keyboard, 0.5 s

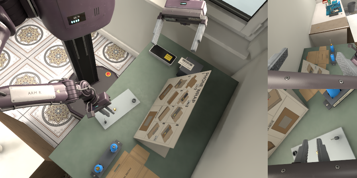R -26 851 246, 56 80 -21, -81 47 -36, 19. L 157 408 329, -28 42 -86, -79 41 45, 110. Base. Camera 974, 10 91 40, 99 -10 0

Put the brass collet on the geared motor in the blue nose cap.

R> a8 f21 w44 k28 q31 j2
